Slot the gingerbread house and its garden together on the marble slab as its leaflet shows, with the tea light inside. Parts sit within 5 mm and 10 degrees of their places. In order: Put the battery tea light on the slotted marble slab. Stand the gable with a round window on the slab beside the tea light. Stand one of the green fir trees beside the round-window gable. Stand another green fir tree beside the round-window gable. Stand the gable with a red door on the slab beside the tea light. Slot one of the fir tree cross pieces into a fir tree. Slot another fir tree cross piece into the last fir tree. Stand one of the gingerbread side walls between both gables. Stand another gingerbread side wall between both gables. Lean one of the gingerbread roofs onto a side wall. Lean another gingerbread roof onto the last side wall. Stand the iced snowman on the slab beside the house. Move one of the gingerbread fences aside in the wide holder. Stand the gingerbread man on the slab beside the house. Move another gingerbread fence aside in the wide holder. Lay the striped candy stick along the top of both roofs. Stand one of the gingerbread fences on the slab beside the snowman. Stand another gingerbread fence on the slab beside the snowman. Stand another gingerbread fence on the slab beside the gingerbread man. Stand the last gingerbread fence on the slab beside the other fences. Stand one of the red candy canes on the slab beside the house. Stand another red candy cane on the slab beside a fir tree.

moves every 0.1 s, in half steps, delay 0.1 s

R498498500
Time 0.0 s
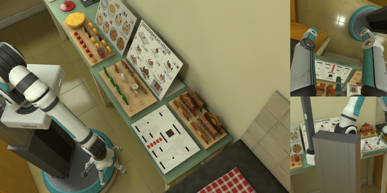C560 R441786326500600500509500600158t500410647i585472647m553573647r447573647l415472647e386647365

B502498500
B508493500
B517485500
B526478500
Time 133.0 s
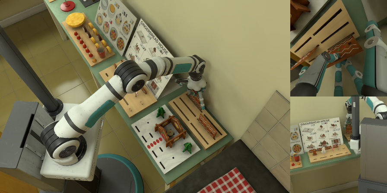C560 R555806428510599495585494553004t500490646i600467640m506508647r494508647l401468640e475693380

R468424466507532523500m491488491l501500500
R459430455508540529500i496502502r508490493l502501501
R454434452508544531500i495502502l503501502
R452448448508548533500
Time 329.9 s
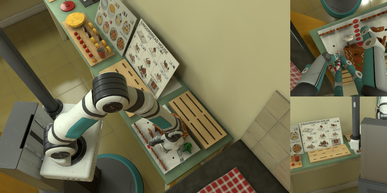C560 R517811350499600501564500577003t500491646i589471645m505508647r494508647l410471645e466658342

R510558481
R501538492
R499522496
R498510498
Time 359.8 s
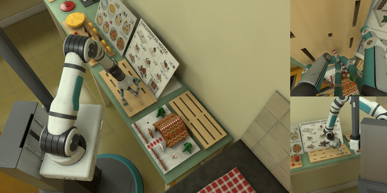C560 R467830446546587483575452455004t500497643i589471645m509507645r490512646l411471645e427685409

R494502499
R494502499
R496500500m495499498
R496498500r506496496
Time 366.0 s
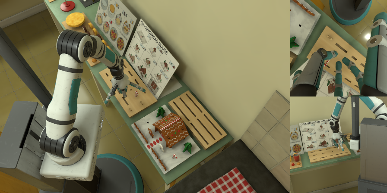C560 R453815437505599488466513593021t500481646i612463630m511515647r489515647l387464629e431665395

R527490509504442513500
R529488512507442511500
R531488512509442509500
R529488510509442509500
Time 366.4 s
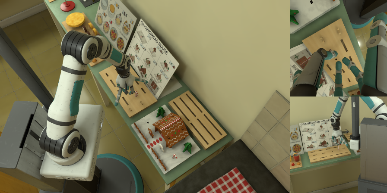C560 R459813440499600493430504571021t500481646i611464631m511515647r489515647l387464629e435665392

R527488509511440507500i502499498
R527488509511440505500
R523488507511442505500
R520490504512442503500
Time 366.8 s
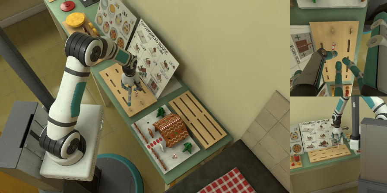C560 R465810442496600500406496534021t500481646i613463629m511515647r489515647l387464629e439665390

R516490502512444501500
R514494502512448499500
R508508499510460499500
R502520496508472499500
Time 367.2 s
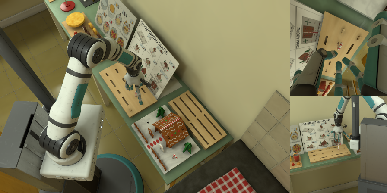C560 R468809444493600506400493495021t500481646i613463629m511515647r489515647l387464629e441664388

R500522498504484500500
R500516498
R500508498
R498502498
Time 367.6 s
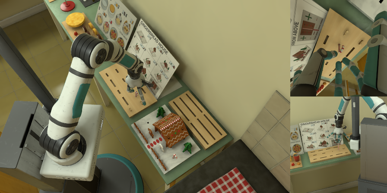C560 R469814443492599508401493485021t500481646i613463629m511515647r489515647l387464629e443667389

hold
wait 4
R498508498
R498518498
R498532498500498500500
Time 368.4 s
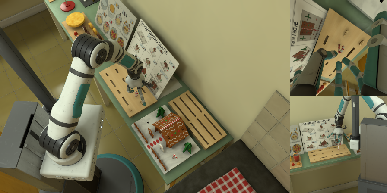C560 R469815443492599508401493485021t500481646i613463629m511515647r489515647l387464629e444667390

R498540498
R498544498
R498538498t500501500m499499500r501499500
R498526498t500502499m499499499r501498499
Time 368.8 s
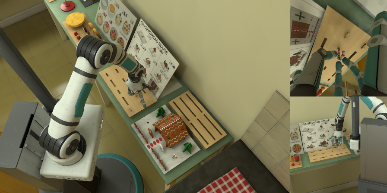C560 R469823443492599507401493484021t500481646i613463629m511515647r489515647l387464629e446673394

R498516498t500505498i498501502m497496498r503496498l503501503
R498506498t500502500i499500500m499498500r502498500l500499500
Rt500503501m498497501r502497501
Rt500502501i501500499r502498501l499499499
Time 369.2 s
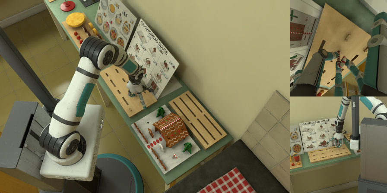C560 R469827443492599508401493485015t500485645i611464630m509513645r491512646l388464630e447676395

Rt500504500m497496500r503496500
Rt500505500m497496500r503495500
Rm497496500r503496500
Rt500504500m496495500r504495501
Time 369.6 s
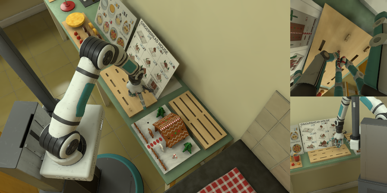C560 R469827443492599508401493485008t500489646i613463629m507510647r493509647l387463629e447676395

Rt500499500m496495501r501499499
Rt500505497i499500501m497496497r504495496l501501501
Rt500511493i494502505m495493493r507492492l505502505
Rr506492494l506502505
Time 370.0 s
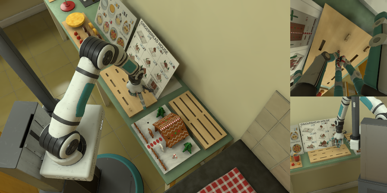C560 R469827443492599508401493485004t500489647i612464630m506507648r494507647l388463630e447676395

Ri494502505r505493495l506502505
R498490498i494502505l506502505
R498480498t500509495i494502505l506502505
R498462498500502500500i494502504l506502504
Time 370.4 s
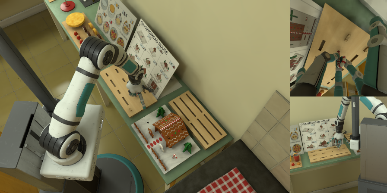C560 R469827443492599508401493485003t500490646i605466635m506508647r495507647l394466635e447676395

R500446496500506500500i494502504l506502504
R503430490498516500500i493502504l505502503
R504422482498530500500i493502504r504492495l506502504
R507428477498542498500t500510495i493502504m495493495r505492495
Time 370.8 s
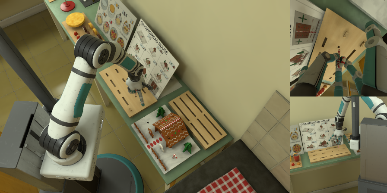C560 R469816442492599508401493490003t500490646i598468641m506508647r494507647l401468640e444668390

R508446471498552500500t500511494i494502503m494492494r505491494l504501502
R510470469498558500500t500512492m494491493r506490493l501500501
R510490469498560500500t500513492i497501501m493490493r506489493l501500500
R510500469498558500500m494490493
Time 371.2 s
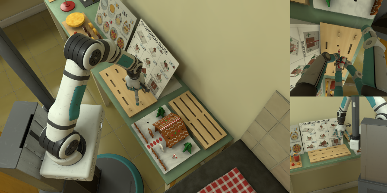C560 R471805437496600509404494527003t500491646i590471645m506508647r494507647l406469643e441659382

R510504469498558500500l499500499
R510506469496560500500l501501500
R510506469496560500500l503501501
R510506469498558500500
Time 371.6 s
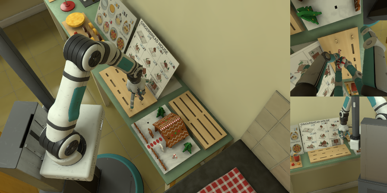C560 R474806431500600508424495565003t500491646i589471645m506508646r494507647l407470643e442658380

R510506469498558500500l503501501
R512506469498560500500
R510506469498560500500
R510506467498560502500
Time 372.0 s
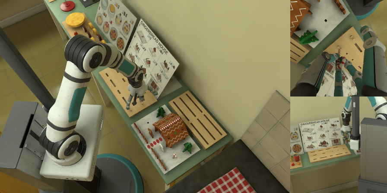C560 R476808425503600505459496591003t500491646i589471645m506508646r494507647l411471645e443657379

R510504469498560502500
R510506469498560502500
R510506469500558500500
R510506469500558500500
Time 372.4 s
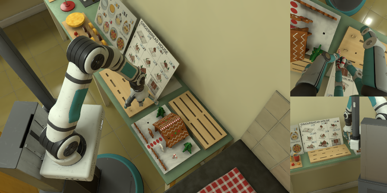C560 R479809418503600503503497600003t500491646i589471645m506508646r494507647l411471645e445657378

R510504469500560502500
R512506469500560502500
R512506469500558502500
R512506469500558502500
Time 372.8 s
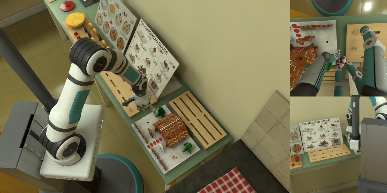C560 R481811412503600501546498589003t500491646i589471645m506508646r494507647l411471645e448658376

R510504467500560502500
R510506467500560502500
R510506469500558502500
R510514471500554502500
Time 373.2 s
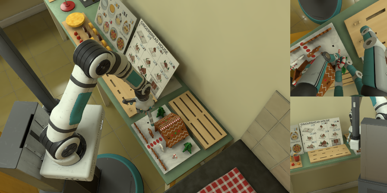C560 R484812405501600500579499561003t500491646i589471645m506508646r494507647l411471645e451658374

R507524475502548500500
R504536480502536500500
R504540486500522500500
R501532492500510500500t500511494m496491495r504490494
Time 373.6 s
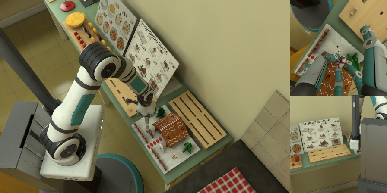C560 R486818400500600500595500530003t500491646i589471645m506508646r494507647l411471645e455661373

R498518498500504500500t500509495m497493496r503491495
R498506498
R496502498
hold
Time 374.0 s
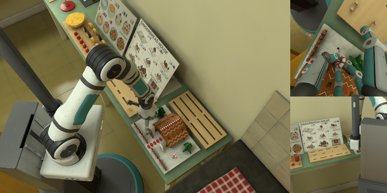C560 R486823400500600500597500525003t500490646i589471645m506507647r494507647l411471645e458665375

hold
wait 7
R496500500
R496500500498498500500
R498502500496498501500
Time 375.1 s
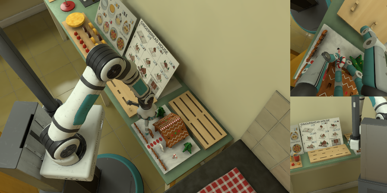C560 R486823400500600500597500525003t500490646i589471645m506507647r494507647l411471645e458665375

R498502500494496501500
R496502500
R496502500496498500500
R496500498498498502500
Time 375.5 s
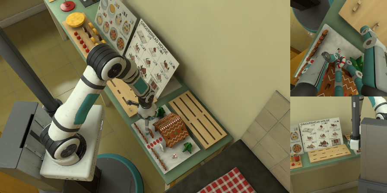C560 R486824400499600496596502527003t500490646i589471645m506507647r494507647l411471645e458667377

hold
hold
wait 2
R500500498
R500502498
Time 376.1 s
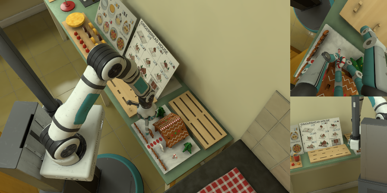C560 R486824400499600495596503528003t500490646i589471645m506507647r494507647l411471645e458667377

hold
R498500498
hold
hold
hold
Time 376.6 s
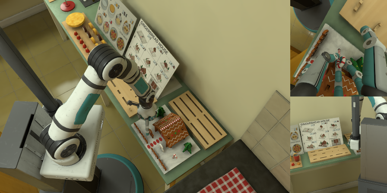C560 R486825400499600495596503528003t500490646i589471645m506507647r494507647l411471645e459667377

hold
R498500498
R498502498
R498504498
R496506498
R496506498
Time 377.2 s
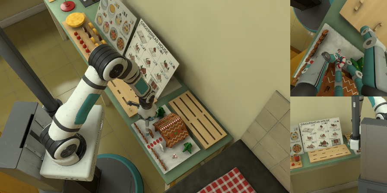C560 R486826400499600495596503528003t500490646i589471645m506507647r494507647l411471645e459668378

R498506498
R498504498
R498502498
hold
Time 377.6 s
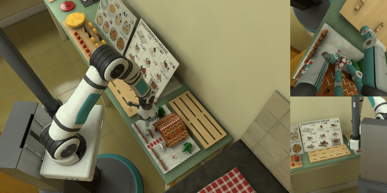C560 R486827399499600495596503528003t500490646i589471645m506507647r494507647l411471645e460669378

R498500498
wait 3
Rt500505497m498497498r502496498
Rt500501500m500499500r500499500
Rt500499500m500501500r500501500
Rm501501500r499501500
Rt500499499
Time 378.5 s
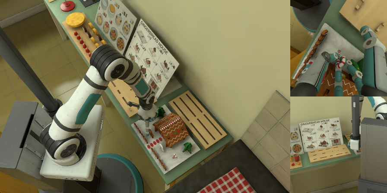C560 R486827399499600495596503528006t500489647i589471645m507509647r493508648l411471645e460669378

Ri502499499m501501499r499501499l498499499
Rt500495500i503499499m503504500r497504499l497499499
Rt500492500i512496494m504506500r496506499l487496493
Rt500494500i513496492l484495491
Ri515495489l485495490
